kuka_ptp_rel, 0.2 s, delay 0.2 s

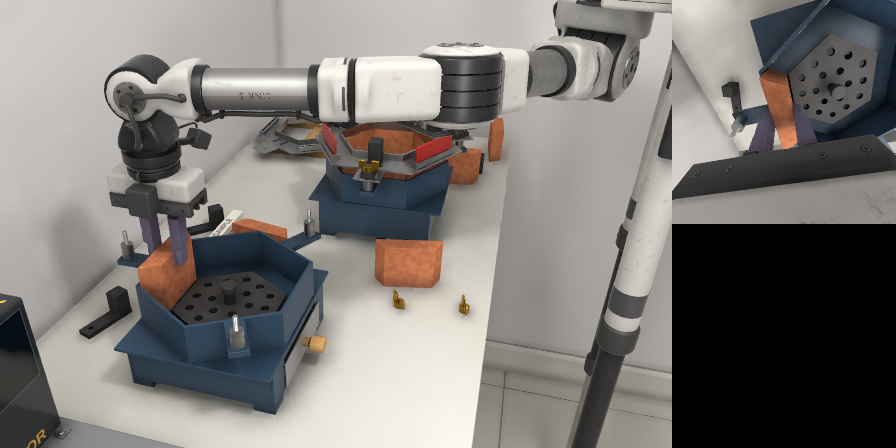R joints -77 98 97 58 80 88 100, 681 496 926, 0 0 -100, -99 -17 0, 26. Torso joints 629. Base. Camera 169 1021 1369, 39 -78 -50, -89 -45 0

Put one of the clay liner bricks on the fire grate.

PTP_REL {A1 0.05, A2 0.01, A3 0.00, A4 -0.12, A5 -0.02, A6 0.04, A7 0.07}
GRIP(0.0)
